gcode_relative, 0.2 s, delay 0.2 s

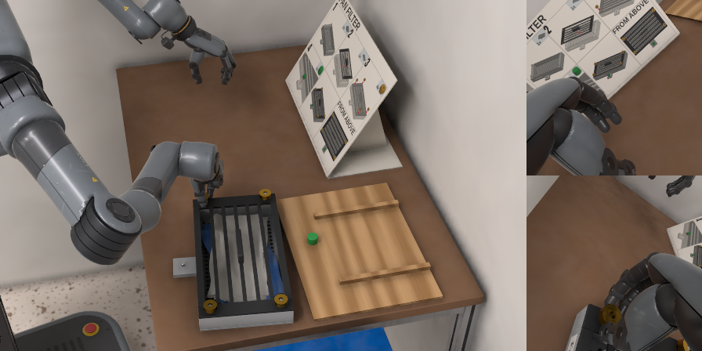R 422 -171 66, -2 1 -100, 53 85 -1, 15, tips 16 31 123, 25 65 124, 6 61 124, -14 43 57. L 572 130 155, -1 2 -100, -95 33 2, 46, tips 17 -16 124, 26 -78 125, 6 -78 125, -15 -78 121. Base. Camera -22 -1447 1307, 32 68 -66, 90 -43 -1

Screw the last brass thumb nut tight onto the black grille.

T1 G91 G1 X-1.1 Y-1.4 Z0.9 A-0.4 B-0.1 C-22.2 S0.3
T2 G91 G1 X0.0 Y0.0 Z0.0 A0.0 B0.0 C0.0 S45.8
